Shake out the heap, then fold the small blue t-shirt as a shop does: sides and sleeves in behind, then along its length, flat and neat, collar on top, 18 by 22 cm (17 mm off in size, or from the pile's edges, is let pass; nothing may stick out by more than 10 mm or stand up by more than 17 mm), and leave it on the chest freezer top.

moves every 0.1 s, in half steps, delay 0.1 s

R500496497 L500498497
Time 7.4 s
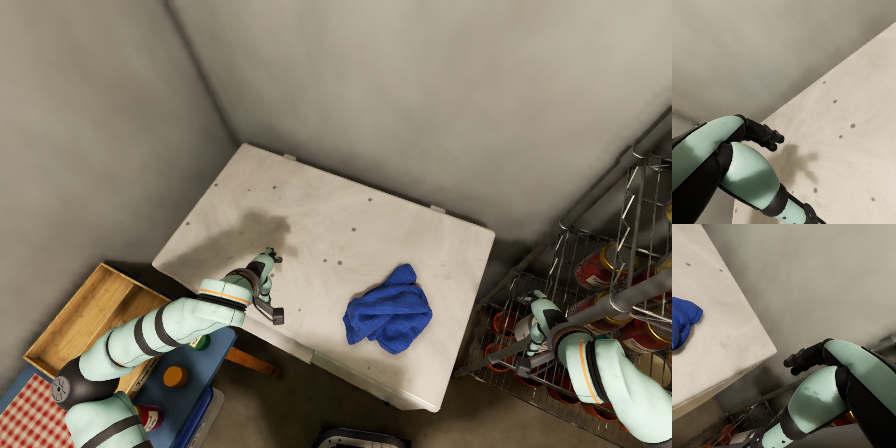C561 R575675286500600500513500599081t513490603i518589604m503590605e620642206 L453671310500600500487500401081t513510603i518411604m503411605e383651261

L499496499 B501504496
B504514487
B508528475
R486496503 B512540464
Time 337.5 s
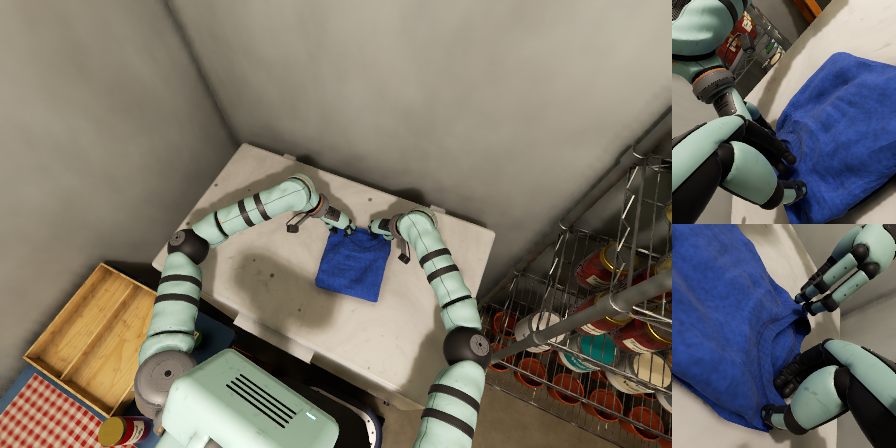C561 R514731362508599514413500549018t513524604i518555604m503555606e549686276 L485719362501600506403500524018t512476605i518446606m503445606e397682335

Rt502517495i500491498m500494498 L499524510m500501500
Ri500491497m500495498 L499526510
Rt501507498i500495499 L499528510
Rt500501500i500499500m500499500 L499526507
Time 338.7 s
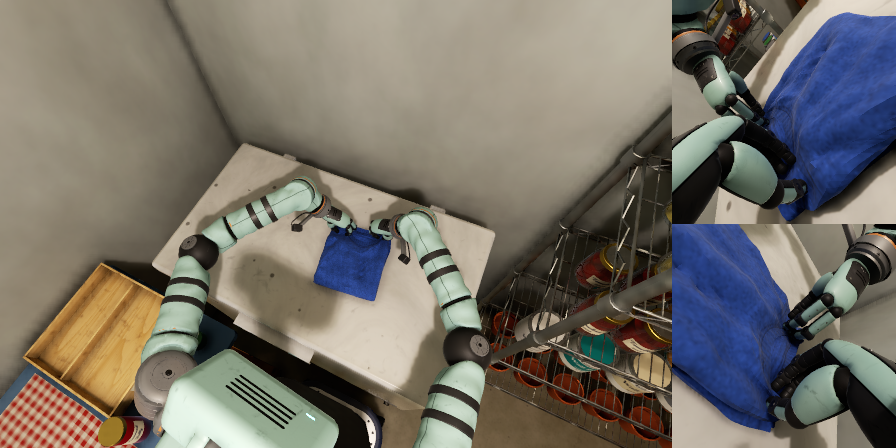C561 R514731362508599514413500549005t513532603i518550604m503549605e549686276 L485730368502600507403500524017t513475604i518445606m503446606e401688334

hold
Lm500500499
Ri500501501
Lt499501500i500501499
hold
Rt500498501 Lm500500501
Lt500499500m500499501
Lt501492498i500504499m500501500
Lt501485496i500508498m500503499
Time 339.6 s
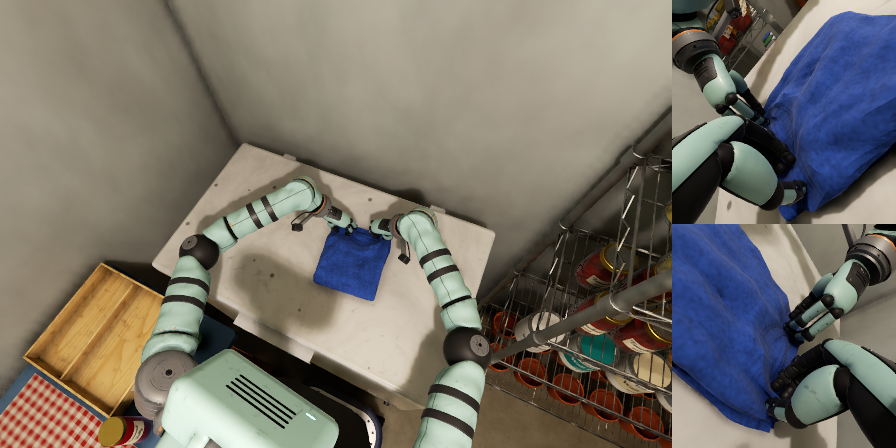C561 R514731362508599514413500549006t513531604i518550605m503549605e549686276 L485730368502600507403500524017t513475604i518446605m503445605e401688334

Lt501485495i499509497m500504498
Lt501491497i499506499m500503499
Lt500500501i500501500m500501500
Lt500503502i500500501m500500501
hold
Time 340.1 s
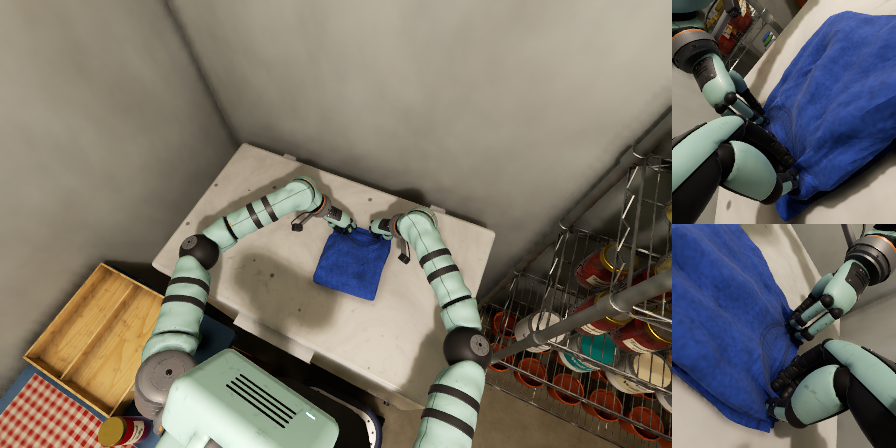C561 R514731362508599514413500549006t513531604i518550605m503549605e549686276 L485730368502600507403500524003t513465602i517452604m503448604e401688334

Lt500503501
Lt500503501m500501500
Lt500504501i500499500
hold
Lt500504501i501498501
Lm500499500
Lm500499501
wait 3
Rt500497501i500502500m500501501 Lt500504501i500497501m500498500
R500498497t500492501i500506500m500507501 Lt499510501i500492501m500494500
R500496497t500487500i500511500m500512500 L500498497t499514501i500487500m500490500
R500494497t500487500i500510500m500511500 L500496497t500514501i500488500m500490500
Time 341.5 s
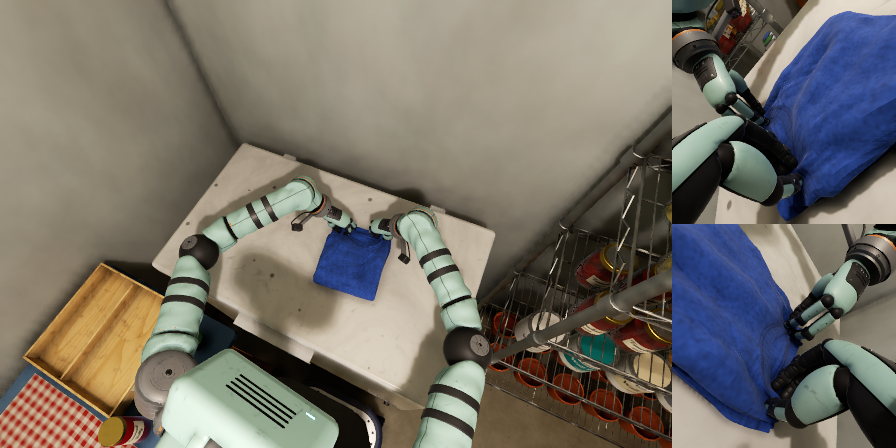C561 R514731362508599514413500549009t513530604i518552605m503551605e549686276 L485730368502600507403500523010t513471603i518449605m504447605e401688334

R501492496t500488500i500509500m500507500 L500494497t500512501i500489500m500492500
R501492496t500491500i500506500 L500494497t500509500i500492500m500494500
R500490497t500493500 L500490497t500506500m500498500
R498488496t500498500 L500488497t500501500
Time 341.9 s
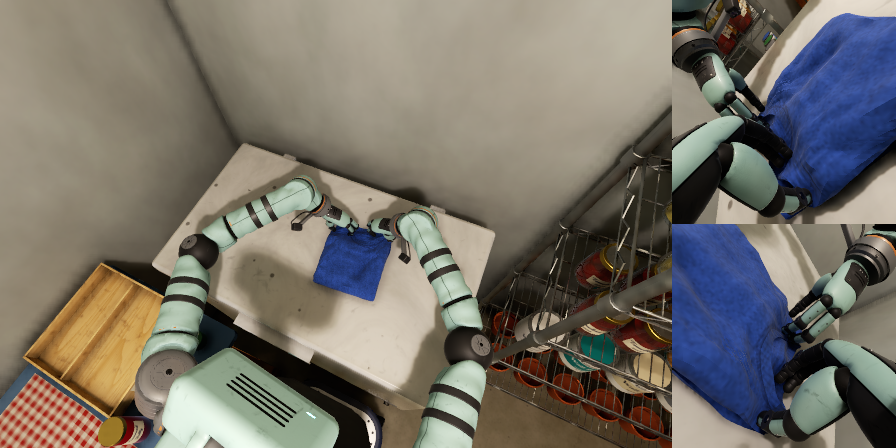C561 R514730362508599514413500549034t513516604i518563605m503562605e549686276 L485730368501600507403500523037t512485604i518436605m503436605e401688334

R498484496t500502501i500499501 L500484497t500496500
R500478497t500507500i500497500m500498500 L500478497t501488499i500505500m500502500
R500470497t501514498i500492499m500495499 L500470497t501483497i499510499m500504499
R500464497t500501500i500499500m500501500 L500464497t502481495i499513498m500506498
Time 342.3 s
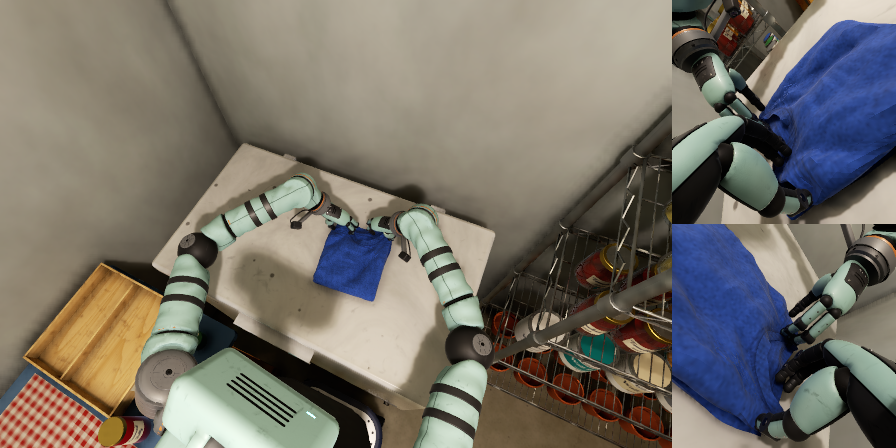C561 R514727362508599514413500549034t513516605i518563606m503562605e549684276 L485727368502600507403500523035t513483604i518435605m503436605e400686335

R501454496 L500456497t500507501i500498501m500499501
R500452494t500494501 L500452497m500497501e506470505
R498468496 L500466497
hold
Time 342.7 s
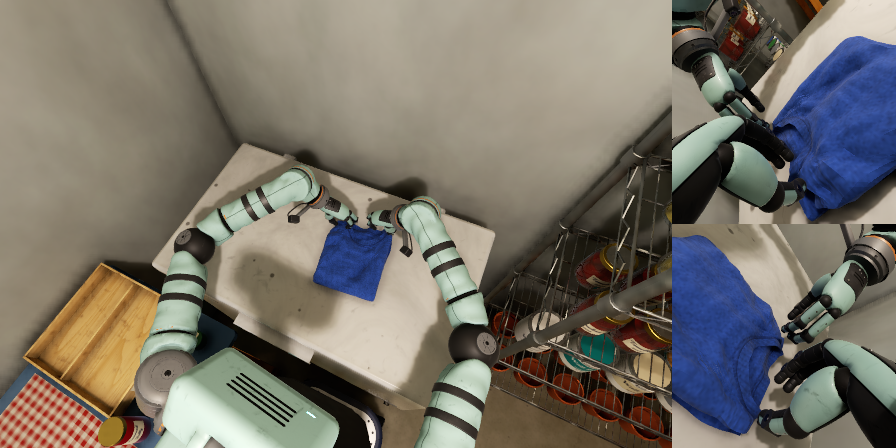C561 R514718362508599514413500549032t513518604i518562605m503562605e550680276 L485718368501600507403500523027t513478604i517439605m503438605e400681336

Rt500499500
hold
R501496496500502500500 L500496497
R501488490497506500500 L494488492499494501500
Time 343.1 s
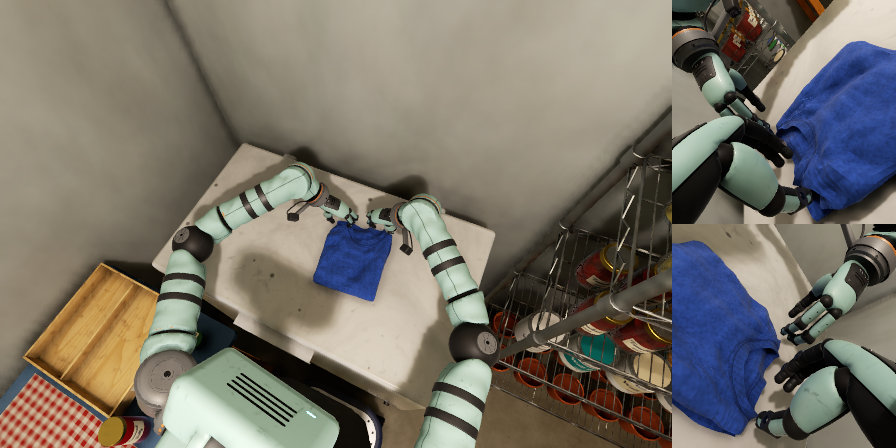C561 R514717362508599514413500549033t513516605i518562605m503562605e550679277 L485717368501600507403500523035t513484604i518437606m503437605e400680336

R501480484494510500500 L488478486499488504500
R501472476493516499500 L480468481497482506500
R502466469492520500500e524470487 L472462477497476506500
R505466466492520500500 L471462473496472507500
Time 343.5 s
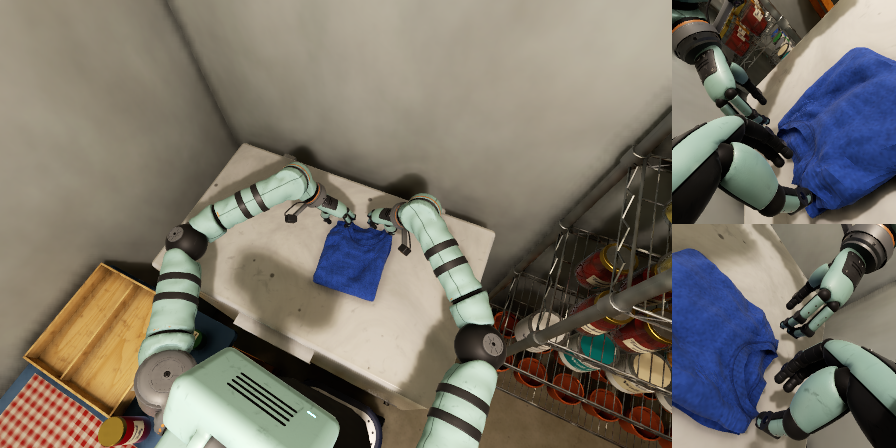C561 R514714360509599509417502556034t513516605i518562605m503562605e553677275 L483713366498600505401498515035t513484604i518437606m503437605e396677336

R505468466489522500500 L472464471496472507500
R503468465489522500500 L475466474496472507500
R505470463489522500500 L475468474496472507500
R503474462489522500500 L477472472497474509500
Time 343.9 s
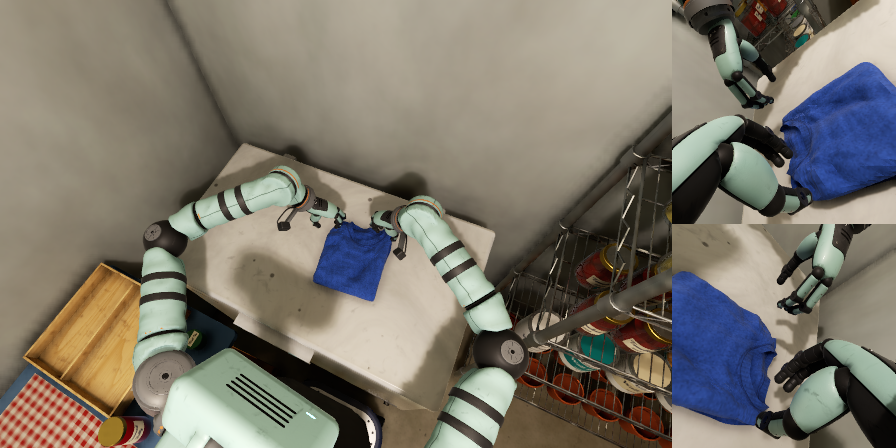C561 R515707352510600500427507568034t513516605i518562605m503562605e559670271 L476706360493600502400493494035t513484604i518437606m503437605e388669334

R502476460489522500500 L478474471497474509500
R502478460489520500500 L481478471495472509500
R503482459489520500500 L482482469495472509500
R503484459490522499500 L485488469496474507500
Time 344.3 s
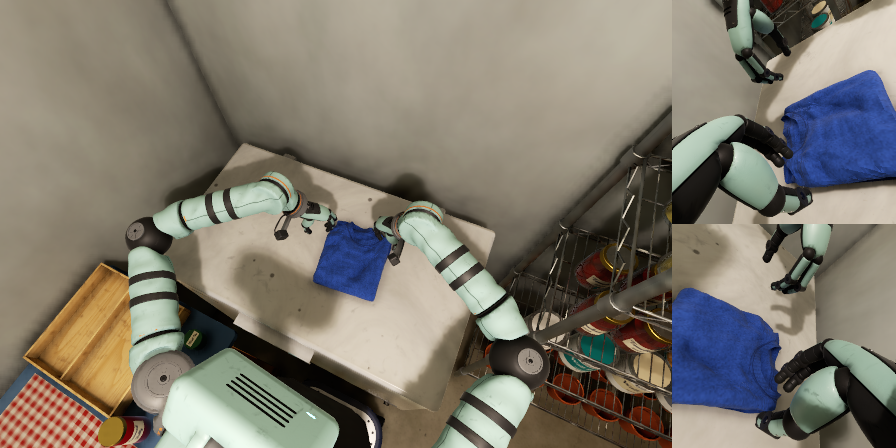C561 R516702344509599490440513579034t513516605i518562605m503562605e563663267 L471701354487599497405486473035t513484604i518437606m503437605e384662333

R504486457491524497500 L486490468496474507500
R503486456490524496500 L485488467495474509500
R500486453490524496500 L485490467495474509500
R500488450491524497500 L485492469495472509500
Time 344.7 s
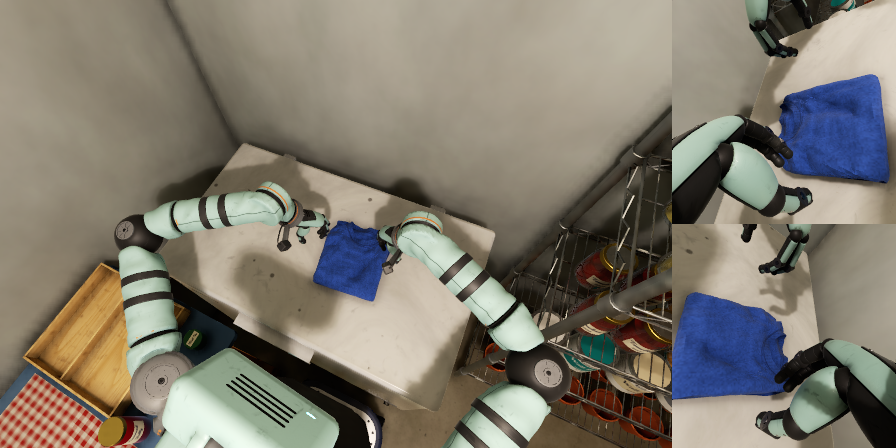C561 R517699334509598482455520587034t513516605i518562605m503562605e567657263 L468699347482598490413480455035t513484604i518437606m503437605e382657331

R500490450491524497500 L485492469495472509500
R501492449490524496500 L485492467496474507500
R501494449490522496500 L486494468496474507500
R500494459493518499500 L488496475495478506500
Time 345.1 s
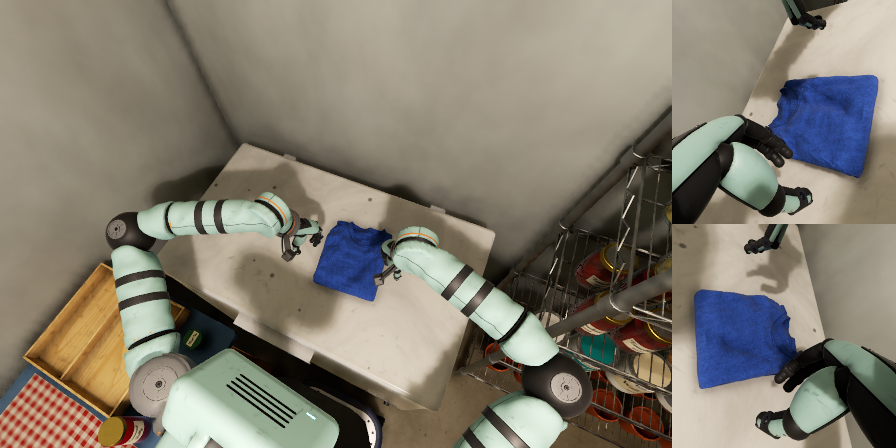C561 R517698324507596474473527592034t513516605i518562605m503562605e570651258 L465698340479596483426473439035t513484604i518437606m503437605e381652330

R501494470496514499500 L491496483496486504500
R499496483 L495496490
L498498496499498501500
L500498497
